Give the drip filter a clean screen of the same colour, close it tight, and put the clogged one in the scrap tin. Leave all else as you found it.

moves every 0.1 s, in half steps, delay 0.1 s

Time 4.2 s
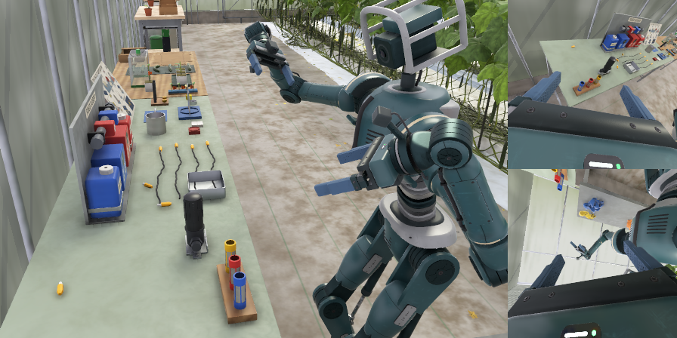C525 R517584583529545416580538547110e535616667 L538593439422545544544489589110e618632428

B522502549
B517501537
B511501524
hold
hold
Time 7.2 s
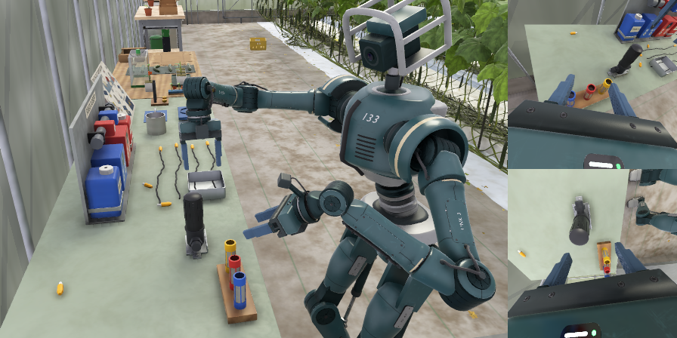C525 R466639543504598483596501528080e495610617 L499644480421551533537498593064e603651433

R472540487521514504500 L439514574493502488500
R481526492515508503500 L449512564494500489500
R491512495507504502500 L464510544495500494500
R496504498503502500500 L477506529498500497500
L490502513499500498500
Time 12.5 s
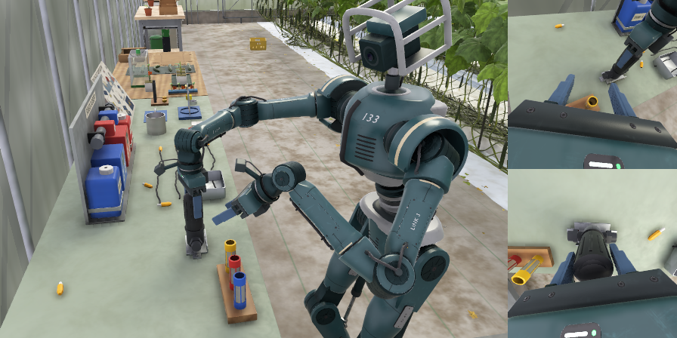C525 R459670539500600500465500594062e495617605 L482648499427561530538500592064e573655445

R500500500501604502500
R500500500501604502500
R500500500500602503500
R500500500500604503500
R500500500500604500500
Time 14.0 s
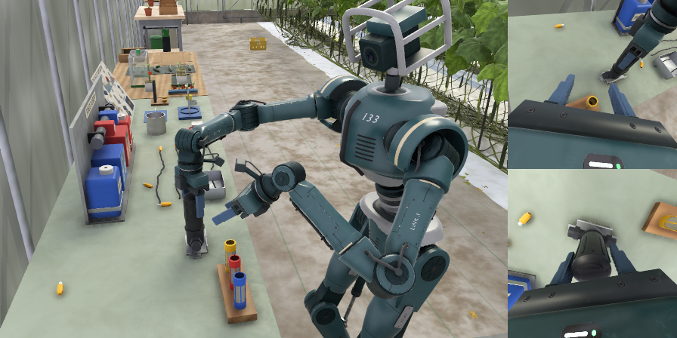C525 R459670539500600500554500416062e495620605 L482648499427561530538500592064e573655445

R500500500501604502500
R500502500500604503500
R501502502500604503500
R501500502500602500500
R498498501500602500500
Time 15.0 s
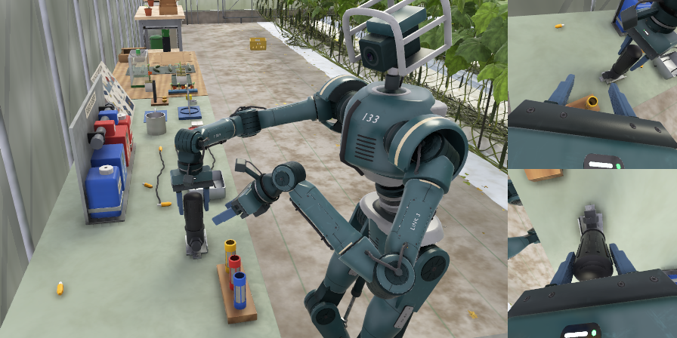C525 R459670539500600501402500479062e496625603 L482648499427561530538500592064e573655445

R500500500500542500500
R502500499500518500500
R500500500500502500500
R503500500500490500500
R503500500500468500500
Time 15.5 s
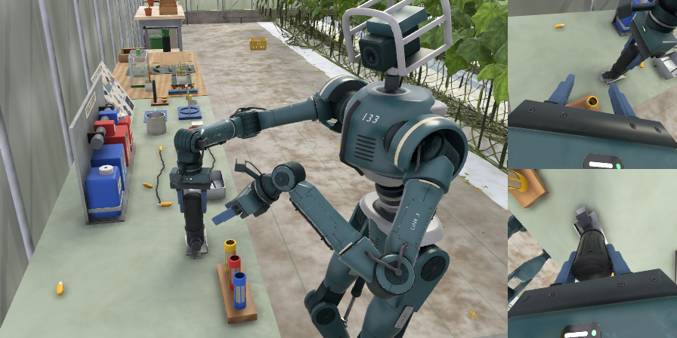C525 R459670539500600500400500504051e496626603 L482648499427561530538500592064e573655445

R502500499500444500500
R502500499499420498500
R502500499499402498500
R502500499500394497500
R502498499500396497500
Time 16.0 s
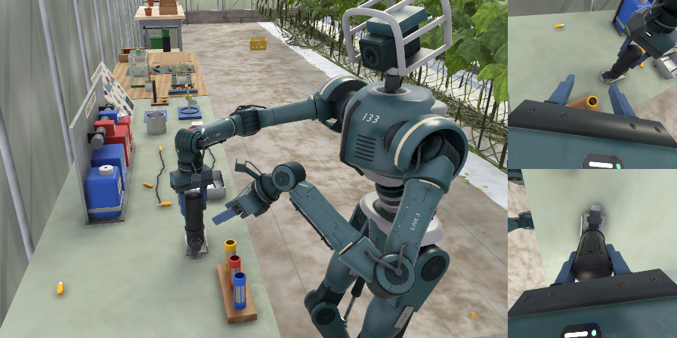C525 R459670539499600500419500441051e496624604 L482648499427561530538500592064e573655445

R503498500500396497500
R503498500500396497500
R502498499502396496500
R502498499502394496500
R502498499502396496500
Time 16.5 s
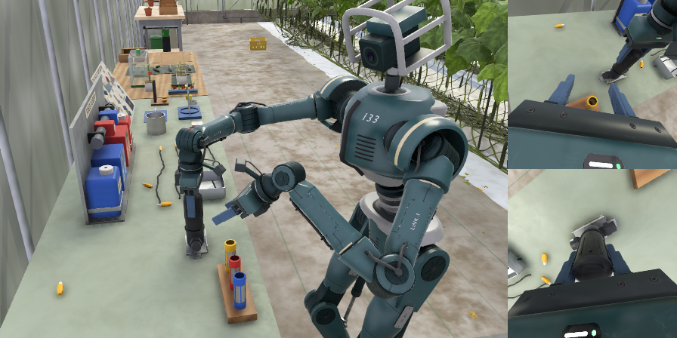C525 R459670539498600499505499400051e495622605 L482648499427561530538500592064e573655445

R502498499502396496500
R502498499503396498500
R502496499503396498500
R502496499503394498500
R502496499502396499500
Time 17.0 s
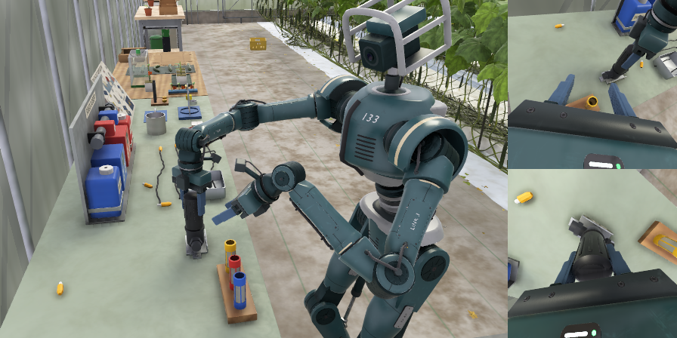C525 R459669539499600499586500449051e495620606 L482648499427561530538500592064e573655445

R502496499502396499500
R502496499502396499500
R502496499502396499500
R502496499502396499500
R502496499502394499500
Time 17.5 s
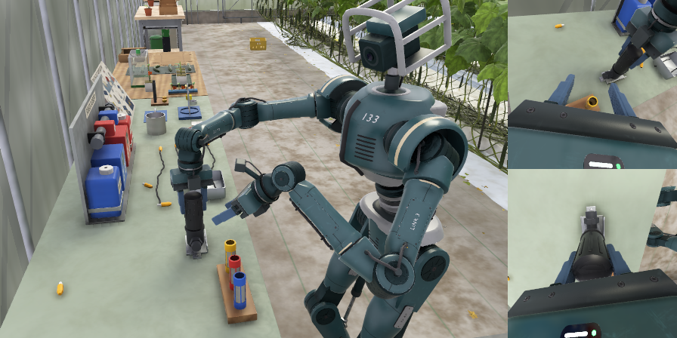C525 R459669539499600499590501543051e495618606 L482648499427561530538500592064e573655445

R502496499503396498500
R502494499503396498500
R503494500503396498500
R503494500503396498500
R503494500503396498500
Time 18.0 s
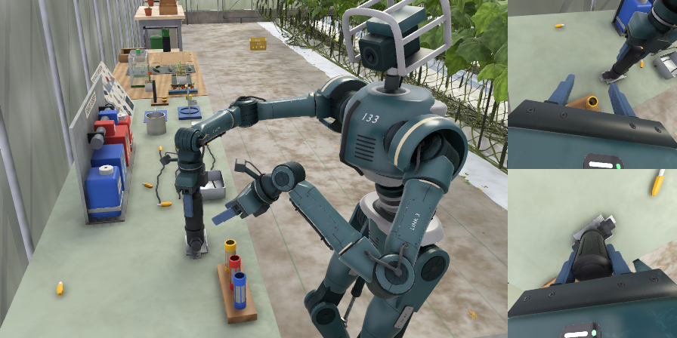C525 R459669539500600499514501599051e495617606 L482648499427561530538500592064e573655445

R503494500503396498500
R503494500503398498500
R503494500503412498500
R503494500503434498500
R503494500502464499500
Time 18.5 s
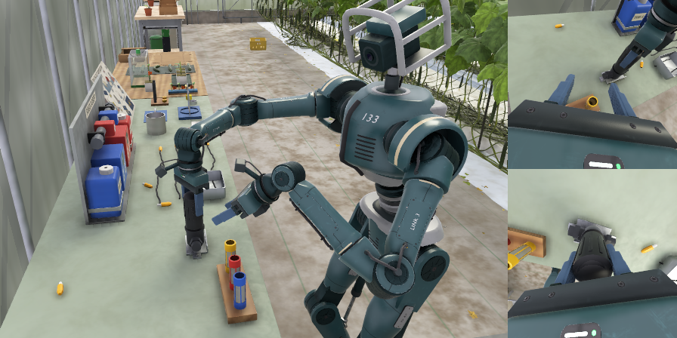C525 R459669539500600499431501573051e495616606 L482648499427561530538500592064e573655445

R503494500502486499500
hold
hold
R500498500500500500500
hold
hold
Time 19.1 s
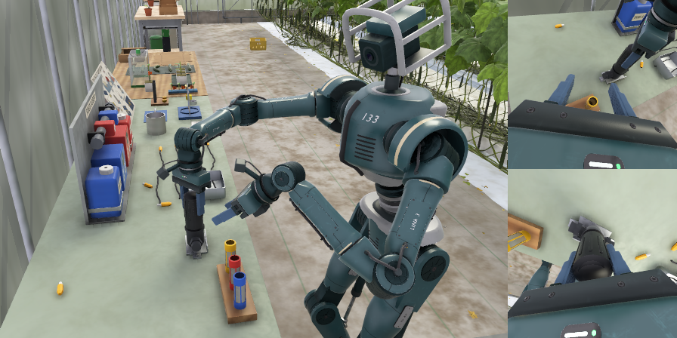C525 R459669539500600499423501564051e495616606 L482648499427561530538500592064e573655445

hold
R500500500
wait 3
R500500500500500500511
R501498502502506499500
R501494502502514499500
R502496499503534500500
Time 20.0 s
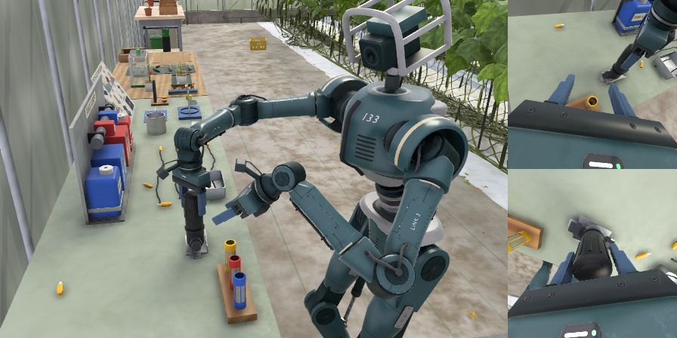C525 R459669539501600500425501567062e495616605 L482648499427561530538500592064e573655445

R502498499501556502500
R500500500500578500500
R498500501500594500500
R500502500501602502500
R502502499500602503500
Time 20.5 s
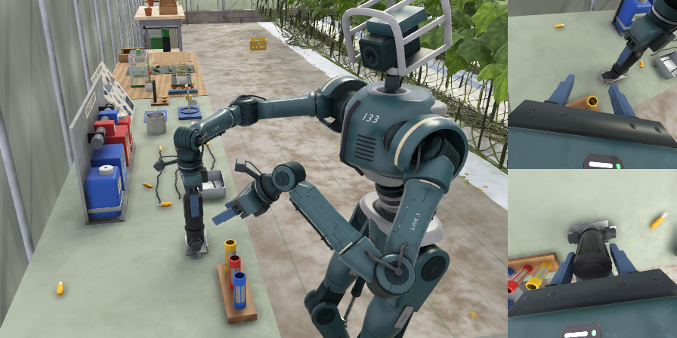C525 R459668539501600500483500599062e495616605 L482648499427561530538500592064e573655445

R500500500500604503500
R498500501500604500500
R500500500500602500500
R500500500501604502500
R500500500501604502500
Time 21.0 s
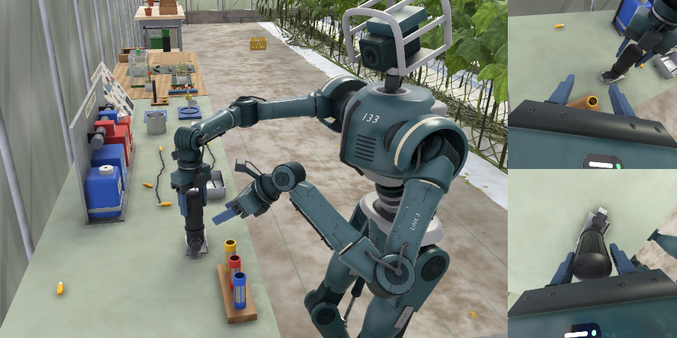C525 R459669539500600500572500569062e495617605 L482648499427561530538500592064e573655445

R500500500501604502500
R500500500500604503500
R500500500500604503500
R500500500500602500500
R500500500500604500500
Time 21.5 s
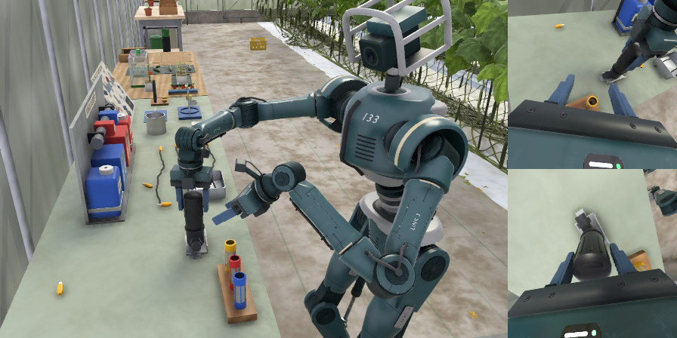C525 R459669539499600500598500478062e495618605 L482648499427561530538500592064e573655445

R500502500501604502500
R500500500501602502500
R500500500500602503500
R500500500500604503500
R500500500500604500500
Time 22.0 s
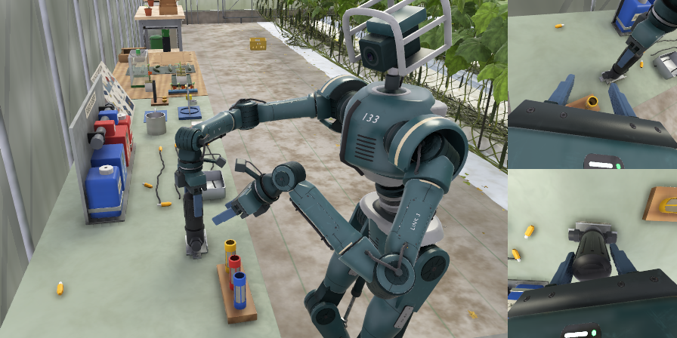C525 R459669539499600500536500407062e495619605 L482648499427561530538500592064e573655445

R500500500500604500500
R500500500501604502500
R500500500501602502500
R500502500501602502500
R500502500500604500500
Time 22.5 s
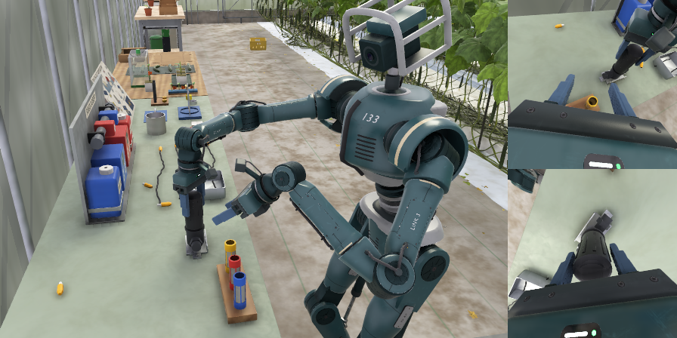C525 R459669539500600501443500418062e495621605 L482648499427561530538500592064e573655445

R500500500500604500500
R501500502501600502500
R500500500501586502500
R500500500501566502480
R500500500500542500500
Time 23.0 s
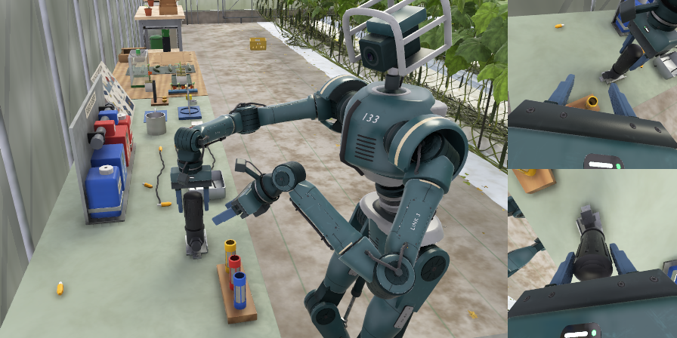C525 R459669539500600501400500493062e495622604 L482648499427561530538500592064e573655445

R502500499500518500500
R503500500500502500500
R503500500500490500500
R503500500500468500500
R502500499499444498500
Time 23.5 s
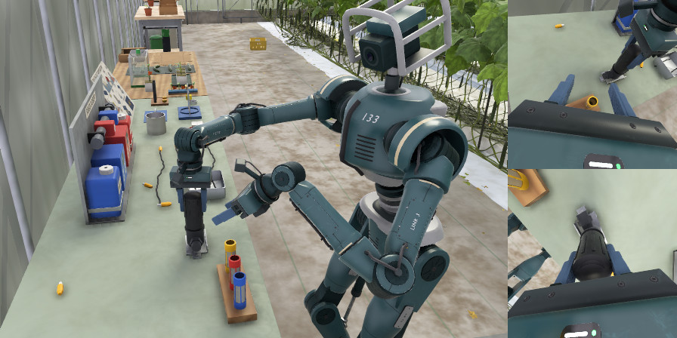C525 R459669539500600501400500501051e496623604 L482648499427561530538500592064e573655445

R502500499499418498500
R503500500499402498500
R503498500500396497500
R503498500499396496500
R503498500499396496500
